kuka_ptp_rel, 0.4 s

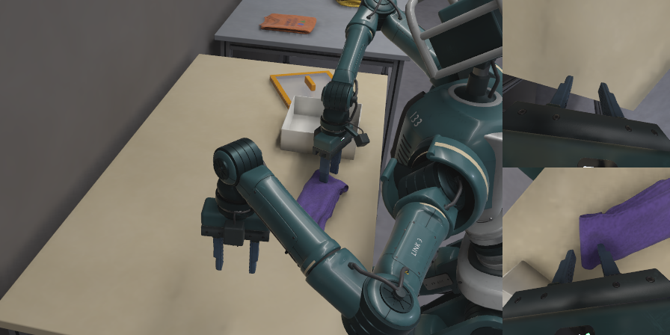R joints 117 20 -114 124 -75 65 -75, 313 -45 29, 0 0 -100, 18 98 0, 40. L joints 135 93 -112 114 -82 111 -47, 322 448 131, 0 0 -100, -94 -33 0, 46. Torso joints 256. Base. Camera -9 1118 818, 35 -76 -55, -90 -43 3

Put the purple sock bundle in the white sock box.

R: PTP_REL {A1 3.88, A2 -0.96, A3 8.07, A4 -3.31, A5 8.72, A6 6.78, A7 -6.11}
R: GRIP(51.9)
